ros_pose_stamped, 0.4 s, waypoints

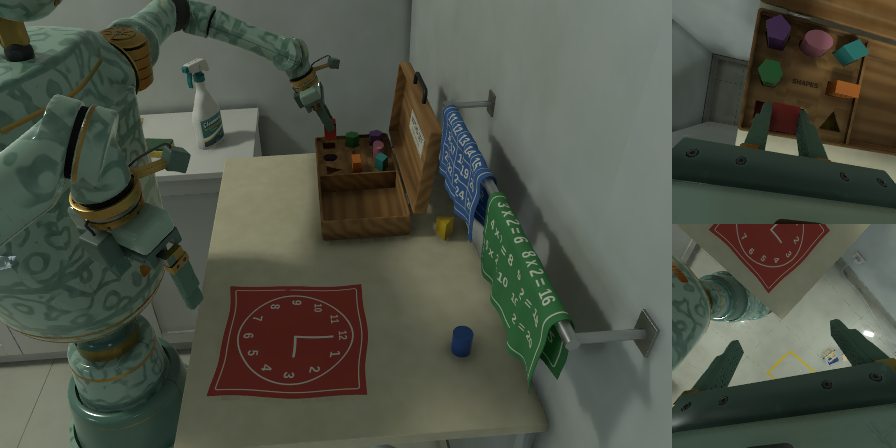R 320 -236 351, 6 17 -98, 94 -34 0, 110. L 354 619 129, 41 9 -91, 23 -97 1, 30. Base. Camera 642 -684 805, -17 78 -60, 98 19 -4
right_pose: {position: {x: 0.3196, y: -0.2362, z: 0.3507}, orientation: {x: -0.817, y: -0.570, z: -0.071, w: 0.052}}
right_gripper: {position: 0.1100}
left_pose: {position: {x: 0.3544, y: 0.6193, z: 0.1293}, orientation: {x: -0.969, y: -0.116, z: -0.216, w: 0.022}}
left_gripper: {position: 0.0301}
base: {forward: 0.0000, left: 0.0000, turn_left: 0.000}

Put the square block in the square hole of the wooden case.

right_pose: {position: {x: 0.3197, y: -0.2364, z: 0.3506}, orientation: {x: -0.817, y: -0.570, z: -0.071, w: 0.052}}
left_pose: {position: {x: 0.3444, y: 0.6463, z: 0.1025}, orientation: {x: -0.968, y: -0.123, z: -0.215, w: 0.024}}
left_gripper: {position: 0.0243}
